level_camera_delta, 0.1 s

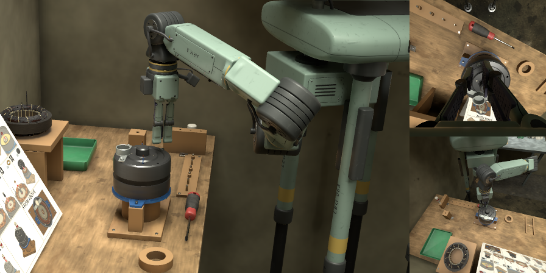R -68 564 1464, 0 100 0, 35 0 -94, 18. Base. Camera 768, 2 36 93, 100 -6 0

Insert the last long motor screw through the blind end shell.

R500488522500503500500 B500500500
